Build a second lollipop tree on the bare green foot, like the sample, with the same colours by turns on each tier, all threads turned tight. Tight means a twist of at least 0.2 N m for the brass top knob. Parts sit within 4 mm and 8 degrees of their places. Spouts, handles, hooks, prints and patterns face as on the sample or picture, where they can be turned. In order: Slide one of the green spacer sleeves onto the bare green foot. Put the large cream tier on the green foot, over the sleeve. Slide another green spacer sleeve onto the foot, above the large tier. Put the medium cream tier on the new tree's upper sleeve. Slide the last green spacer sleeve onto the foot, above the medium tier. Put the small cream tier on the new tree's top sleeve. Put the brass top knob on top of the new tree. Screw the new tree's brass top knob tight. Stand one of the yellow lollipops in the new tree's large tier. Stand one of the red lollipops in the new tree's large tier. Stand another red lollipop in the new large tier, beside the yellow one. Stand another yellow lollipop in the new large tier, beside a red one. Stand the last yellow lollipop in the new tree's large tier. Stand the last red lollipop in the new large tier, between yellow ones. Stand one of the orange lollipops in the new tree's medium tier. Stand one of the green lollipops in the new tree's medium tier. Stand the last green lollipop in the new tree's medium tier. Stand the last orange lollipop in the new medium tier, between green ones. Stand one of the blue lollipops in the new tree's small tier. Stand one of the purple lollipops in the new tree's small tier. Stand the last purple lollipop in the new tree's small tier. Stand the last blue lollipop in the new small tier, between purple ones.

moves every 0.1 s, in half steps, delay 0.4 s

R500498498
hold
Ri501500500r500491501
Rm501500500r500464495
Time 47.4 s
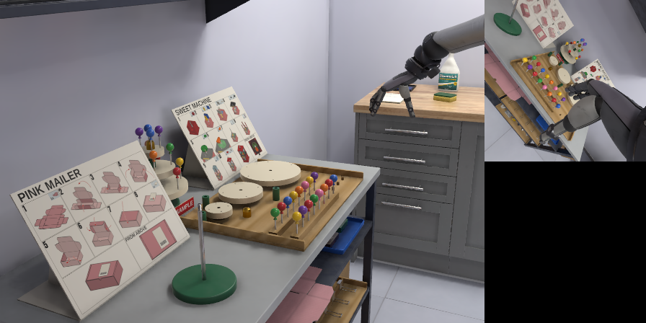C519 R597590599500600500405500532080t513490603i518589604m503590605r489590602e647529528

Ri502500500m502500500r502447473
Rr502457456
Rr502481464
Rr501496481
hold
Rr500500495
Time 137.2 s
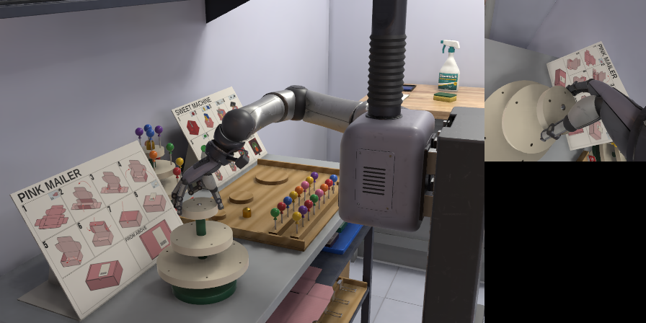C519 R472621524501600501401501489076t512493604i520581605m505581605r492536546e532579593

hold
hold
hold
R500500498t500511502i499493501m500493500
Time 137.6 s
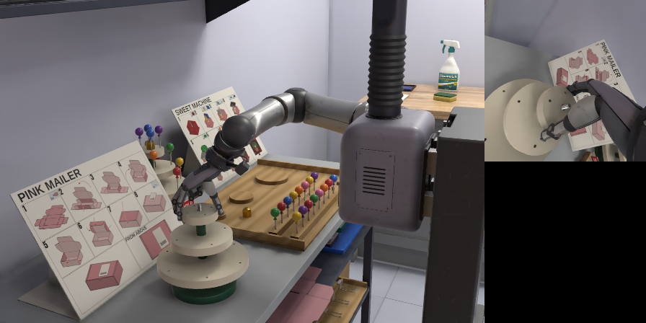C519 R472624524501600501401501489076t512492604i520581605m505581605r492536546e532581593

Rt500499500i500499500m500499500
R500498498t500499500i500502500m500502500
R500492498t500498499i500503500m500503500
R500476498t500499500i500501501m500504500
R500458498i500505499m500507500r500499502
R502450498i500505499r500498505e502480500
R502452498t500501500r500498505e500486498
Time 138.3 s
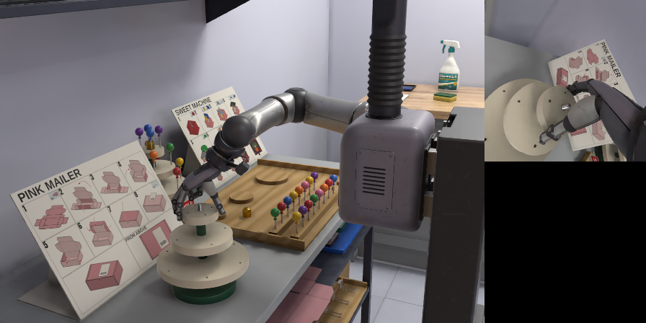C519 R472624524501600501401501489080t512489603i520583605m505582605r492536546e532580593

R500468498r500499505e500488498
Rr500500504e500496500
Rr500500503
Rr500500502
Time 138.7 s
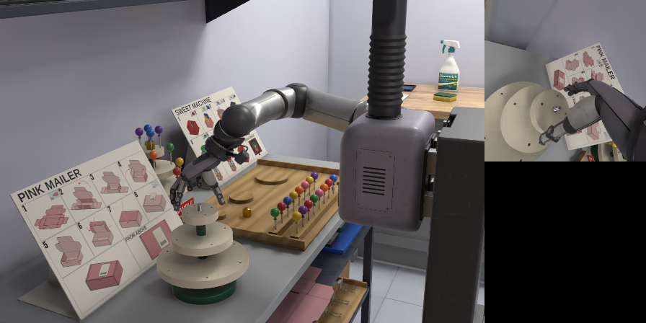C519 R472618524501600501401501489080t512488603i521588605m505589605r492535548e533577592

hold
Rr500500501
hold
R502500498i499500500
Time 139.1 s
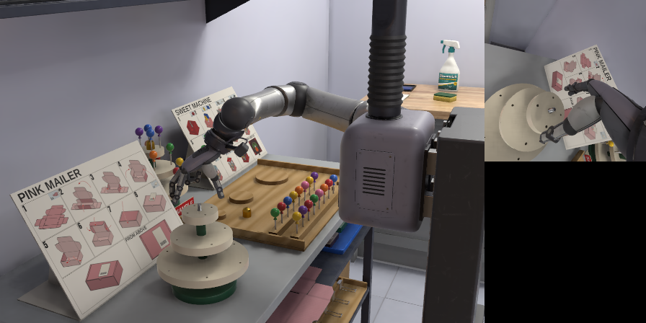C519 R472614524501600501401501489080t512490603i521589604m505590605r492534555e532576592

hold
hold
R500500498
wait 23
R508506524500504500500t500507502i500497501m500497500
R517514552500508502500t500517502i500488501m500488500
R526522584500512502500t500516501
R532526603500514500500t500512500i500489500m500489500
R534528613500516500500t500509500i500490500m500488500
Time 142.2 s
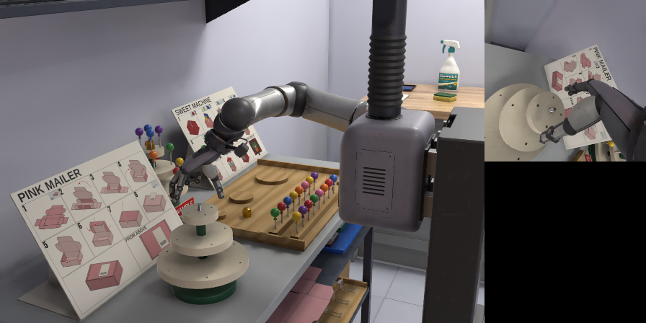C519 R472614524501600501401501489080t512490603i520589604m505590605r492534555e532577592

R534530615500516500500t500506500i500490500m500489500e601522550
R534530613500516500500t501511499i500497500m500497499r500500499e603524542
R534530613500516500500t500501500i500499500m500497500r499500500e601522532
R534528615500518500500t500505499i500496499m500496499r500500499e600516524
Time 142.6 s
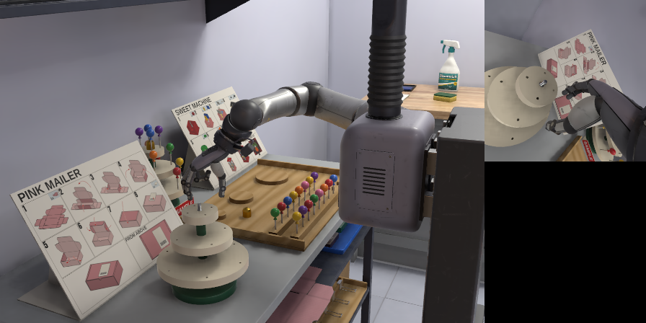C519 R477618540501600501400501497056t512507605i520575605m505576605r492534555e543578600

R534528615500518500500t500497500i500497500m500497500r500500501e596512516
R534530615500516500500e594510510
R532530615500516500500e588508504
R532530615500516500500e580510499
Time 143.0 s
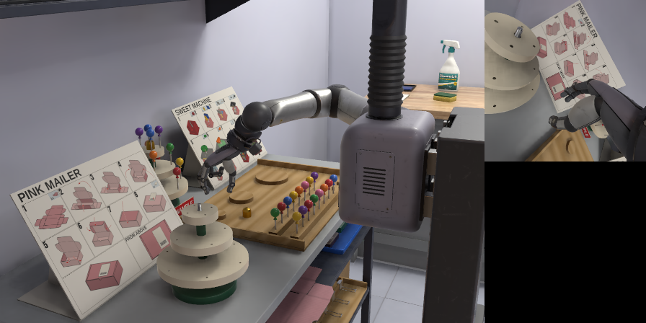C519 R483624561500600500400500507041t513515604i520569606m505568605r491534555e561582608

R532528615502516500500
R534530615502518500500
R532532611500518500500
R530544601500516500500
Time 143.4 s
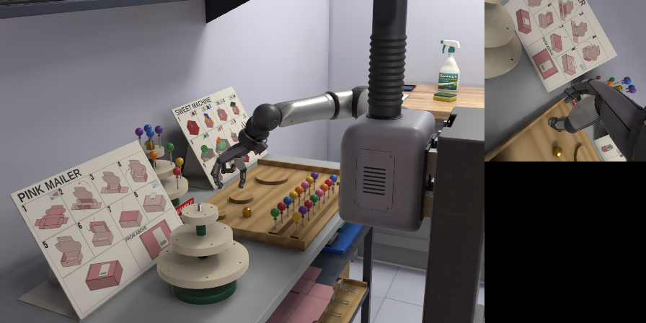C519 R489629583500600500402500517041t513513604i519566606m505566605r492534556e579584611

R524556586500514500500
R517574560
R511584536
R504578516
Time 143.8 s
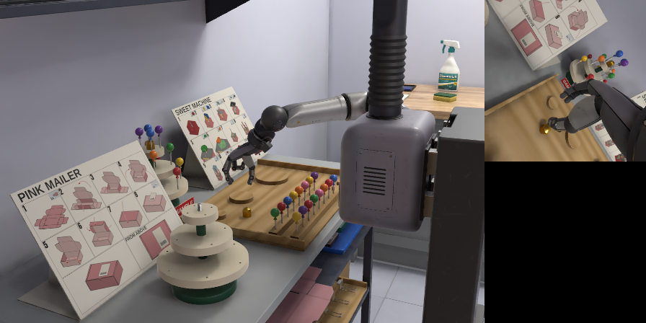C519 R495635604500600500404500528041t513513604i519566606m505566605r492534556e591585610

R502562504
R500534498
R500514496
hold
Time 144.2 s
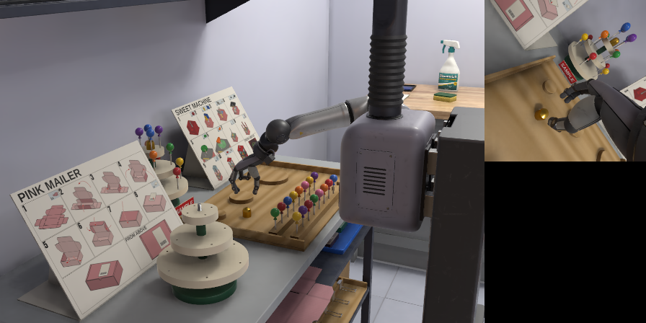C519 R498649615500600499405501532041t513513604i519566606m505566605r492534556e593587609

hold
hold
hold
hold
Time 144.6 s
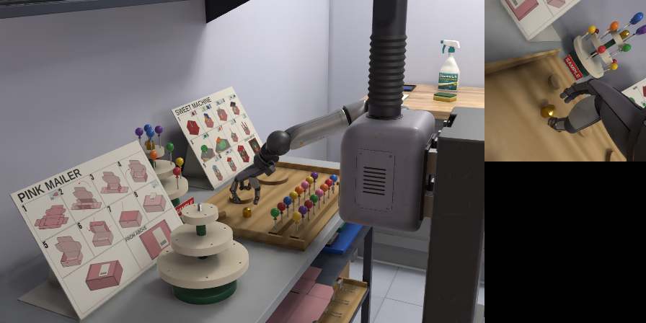C519 R498655615500600500405500532041t513513604i519566606m505566605r492534556e592589609

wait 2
R498522500t500505500i500495500m500495500
R500546500
R500550500i500495500m500495500
R500536500t500504500i500494500m500496500
R500518498i500494500m500496500
Rt500504500i500494500m500496500
Rt500504500i500494500m500496500
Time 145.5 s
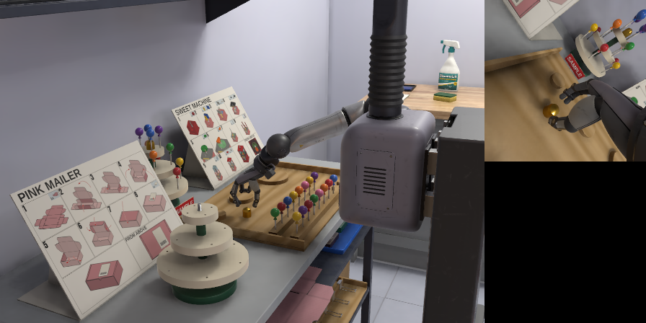C519 R498657615500600500405500532036t513515604i520564606m505564605r492534556e591589610

Rt500504500i500494500m500496500
Rt500499500i500499499m500496500
Ri500500499m500495500
Rm500495500
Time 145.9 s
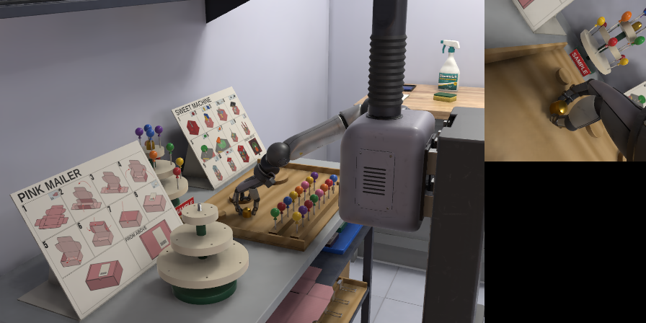C519 R498664615500600500405500532025t513519604i520556606m505558605r492534556e589590610

R500494498m500498500
R500476498t500507499i500497500m500499499r500500499
R498454496500498500500t500511498i500496499m500499498r500500497
R496432484500490500500t500509498
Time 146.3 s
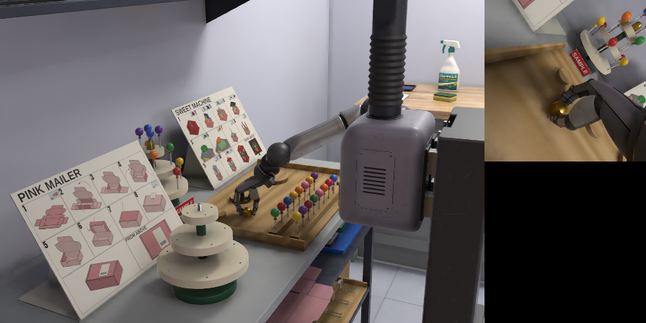C519 R498664615500600500405500532021t513519605i520554605m505553605r492534556e589590610

R491422464500480500500t501509498i499495498m500497499
R483424436500472500500t501510498i499494498m500496499r500500498
R474434410500468500500t502511497i499493498m500495498r500500498e490498500
R470440397500466500500t502513497i499492498m500494498r500500498
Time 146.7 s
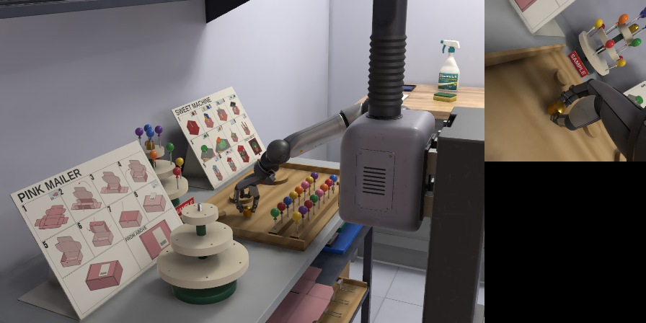C519 R498662615500600500405500532019t513521604i520554605m505551605r491534555e590590610

R470444391500466500500t502515496r500500498
R470442391500466500500i498491497m500494497r500500498
R470442391500466500500t502517495i498489497m500492497r500500498
R468442391500466500500r500501498
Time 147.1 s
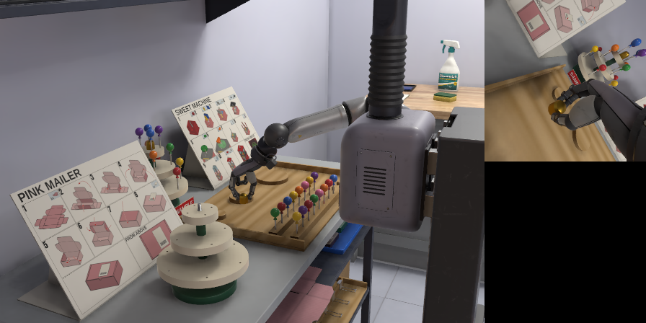C519 R495647605500600500402500518018t512522604i520554605m505552605r492534552e591587610

R468442391500466500500
R470442393500466500500
R470442393500466500500m499493497r500501499e424488493
R470442393500466500500
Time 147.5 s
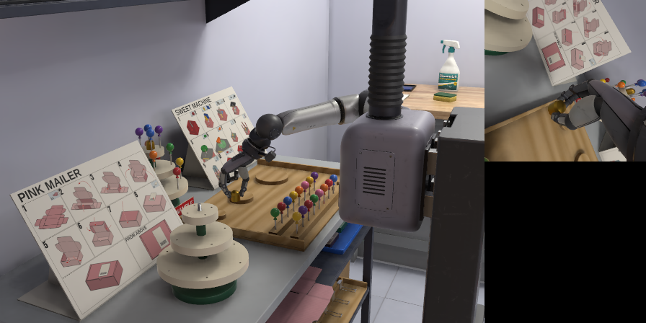C519 R490637586500600500400500496017t513523604i520553605m505551604r492534550e584586610

R470442391498466500500
R470442391498466500500
R470442391500468500500
R472444390500468500500
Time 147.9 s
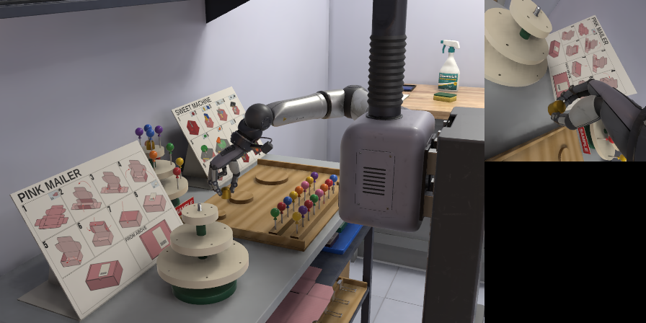C519 R484627567500600500403500475017t513522604i520553606m506551605r491535548e571583610

R472444392500468500500e413476458
R474446398500466500500
R476454410500470502500
R483478434498480502500
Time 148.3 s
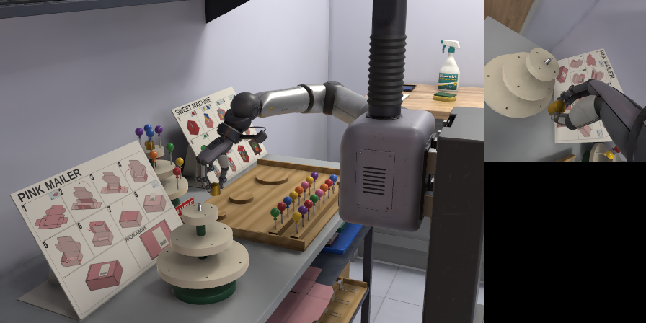C519 R479617547501600500411500455016t513522604i520553606m505550605r491536547e556579606

R489504458498490500500
R498512480500496500500
hold
hold
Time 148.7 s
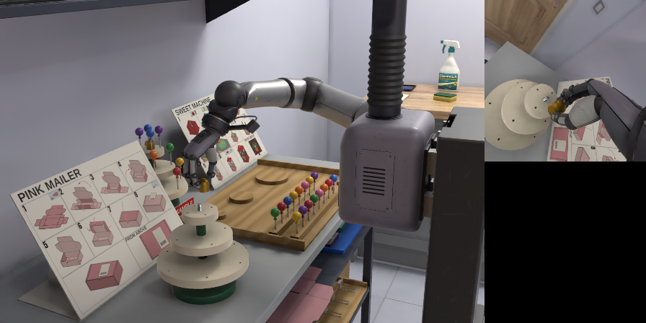C519 R474608531501600500420501440016t513522604i520553606m505550605r491536547e541575598

hold
R500498498
R500500498
R498510498
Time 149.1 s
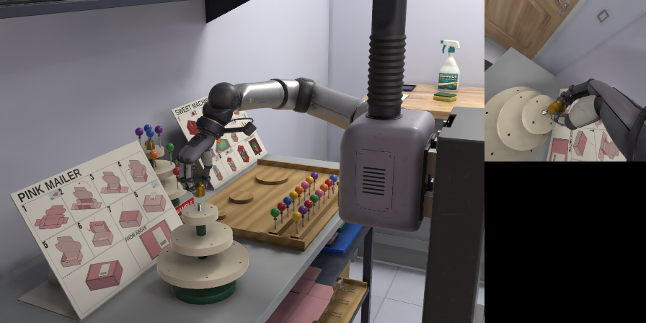C519 R472608524500600500425500434016t513522604i520553606m505550605r491536547e537575596

R496520498
R496526498
R498522498
R500514498
hold
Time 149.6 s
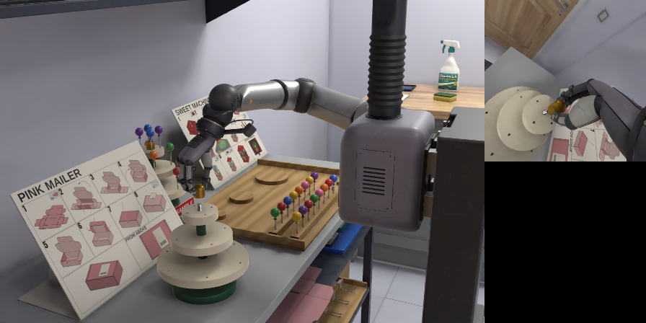C519 R472609524500600500425500434016t513522604i520553606m505550605r491536547e537575596

hold
hold
hold
hold
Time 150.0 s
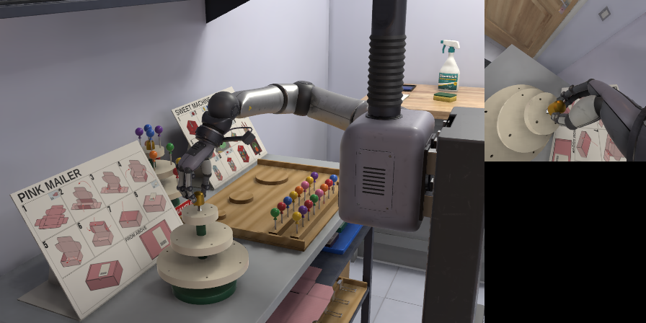C519 R472613524500600500425500434016t513522604i520553606m505550605r491536547e537577596

hold
Rt503517495i498489496m500494498r500501499
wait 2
R502500498
R502502498
R502506498
R502508498
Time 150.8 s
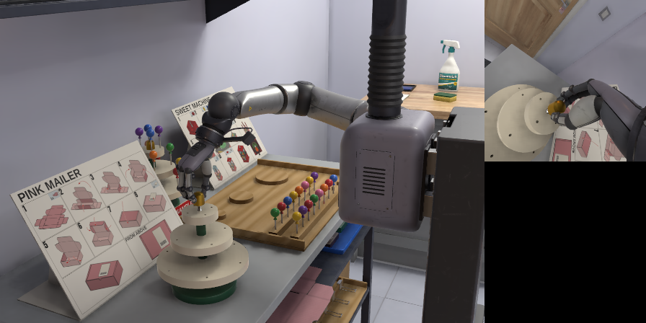C519 R472613524500600500425500434016t513522604i520553605m505550605r491536547e537577596

R502506496
hold
hold
hold
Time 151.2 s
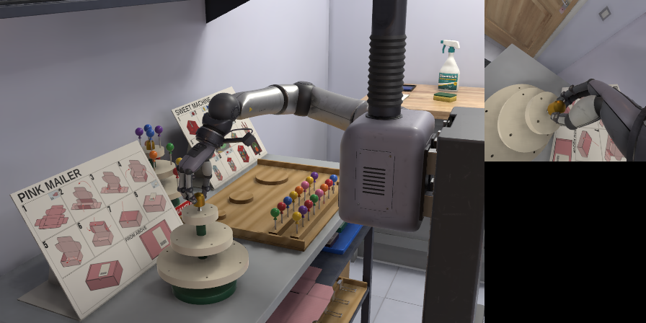C519 R472614524500600500424500434016t513522604i520553605m505550605r491537547e537577596

R500502498
R500506498t503518495i498488496
R500510498
R502508498500506500500
R502504498500532500500t503519494e500498500
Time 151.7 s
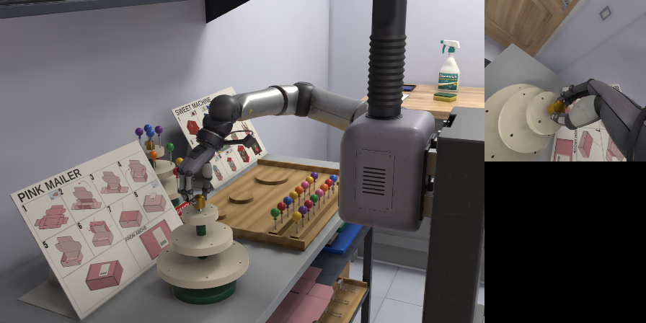C519 R472615524500600500424500434016t513522604i520553605m505550605r491537547e537578596

R502504498500564500500
R502504500502596498500
R502504500500616500500e465466465
R502504498500628500500
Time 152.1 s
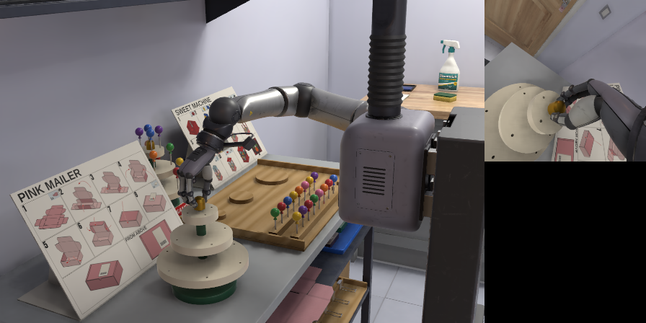C519 R472616524500600500423500436016t513522605i521552605m505550605r491537547e537578596

R502502498500632500500e437474431
R502502498502634500500
R504502496502634500500e438458405
R504504496504632500500e450434393
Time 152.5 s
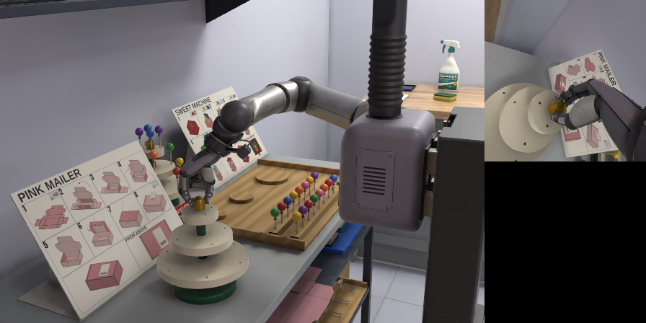C519 R472616525501600500401501490016t513522604i521552605m505550605r491537547e535574594

R504504496504632500500e466414385
R504502496502632500500e480412378
R502502496502634500500e490424378
R502502496502634500500e490456390
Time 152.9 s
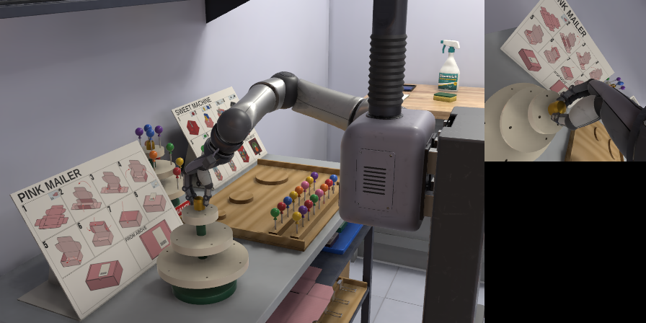C519 R473616525501600499425501566016t512522604i521552605m505550605r491537547e524568580

R500502496502632500500
R500502496500624500500
R500502496500608500500
R500502498500572500500
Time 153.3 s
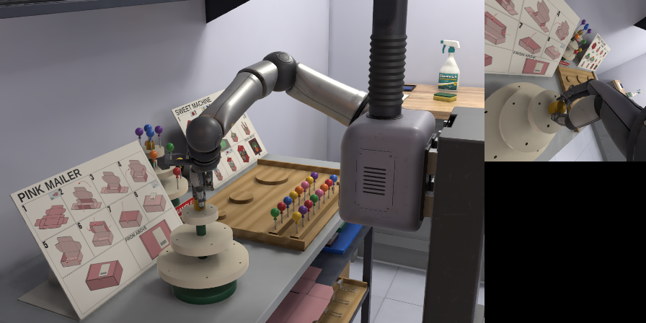C519 R473616524501600500497500600016t512522604i521552605m505550605r491537547e519553560

Rt505519494
hold
hold
hold
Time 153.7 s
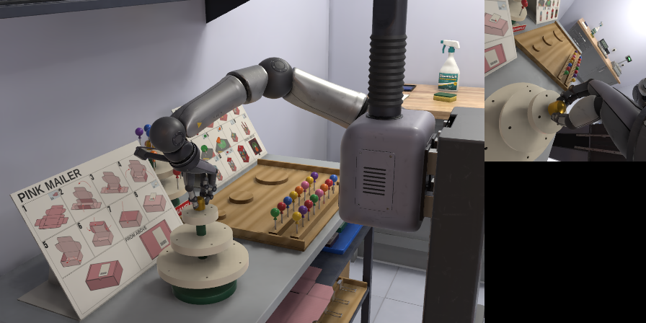C519 R474616524500600500564500577016t512522604i521552605m505550605r491537547e516555549

R496502500500498500500t502510498i498494498m500497499
R494502500500492500500t499500500i500499500m500499500
R494504500500466500500t500498500i500501500m500501500
R494506500500438500500t500497500i500502500m500503500
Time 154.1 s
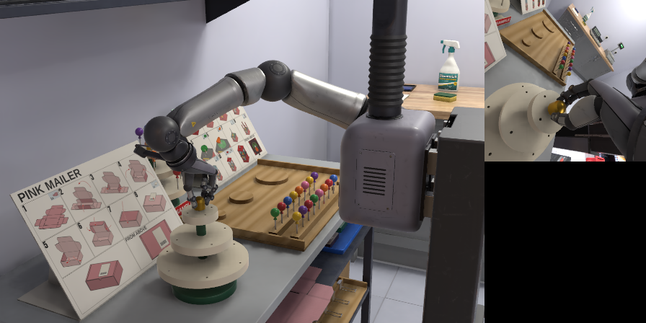C519 R474616524500600500570500571016t513522604i521552605m505550605r491537547e515556548

R496506500500408500500t501496500i500503500m500504500e520464514
R496502500498390502500t500494500i500507500m500509500r500499502
R498500498498378500500t500498500i500507499m500509499r500499504
R500498498500376500500i499505500r500499505
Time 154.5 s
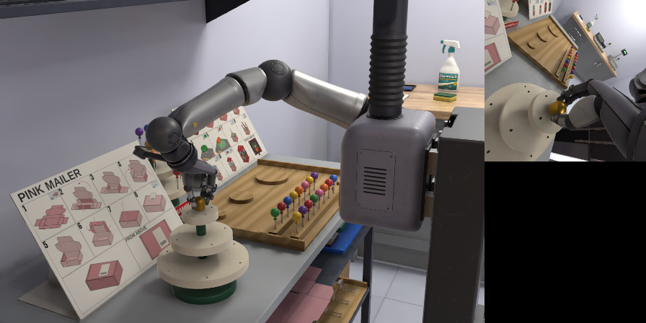C519 R473616524501600500561500579020t512520605i521554606m505552606r491537547e515556548

R502498500500376500500i499501500m500502500r500499505
R502498500500378500500r500499504
R502498498500378500500r500499503
R502498498500376500500m500499500r500499502
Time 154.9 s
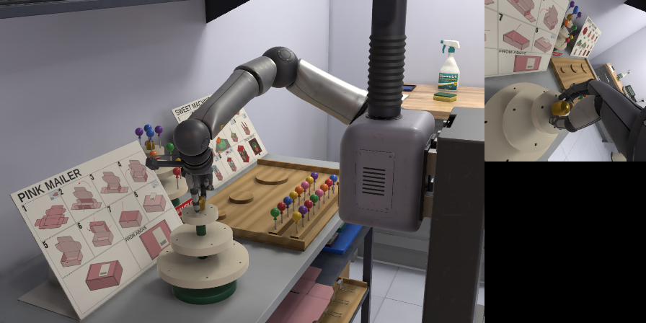C519 R472617524500600499507501600032t512516605i521560605m505560605r492536548e519549552

R502500498500376500500
R502500500500376500500r500500501
R502500500498378500500
R500498498498378500500
